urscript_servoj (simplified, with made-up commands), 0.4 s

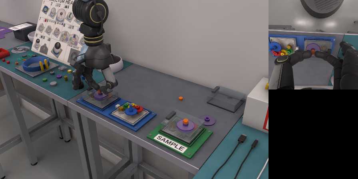R joints 44 38 4 132 -7 11 -100, 417 -299 865, 1 2 -100, 40 92 2, 7, tips 0 -16 158, 30 95 176, 0 14 160, -30 96 176. Torso joints 582. Camera -315 -661 1348, 81 26 -52, 28 -96 -5
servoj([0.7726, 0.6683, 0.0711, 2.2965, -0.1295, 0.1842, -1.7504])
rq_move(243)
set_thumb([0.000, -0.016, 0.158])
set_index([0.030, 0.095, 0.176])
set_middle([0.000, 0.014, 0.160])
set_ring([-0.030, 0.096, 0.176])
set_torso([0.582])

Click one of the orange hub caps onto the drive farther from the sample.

servoj([0.7751, 0.6632, 0.0751, 2.2969, -0.1298, 0.1927, -1.7493])
rq_move(241)
set_thumb([0.000, -0.017, 0.158])
set_index([0.030, 0.096, 0.175])
set_middle([0.000, 0.014, 0.161])
set_ring([-0.030, 0.097, 0.175])
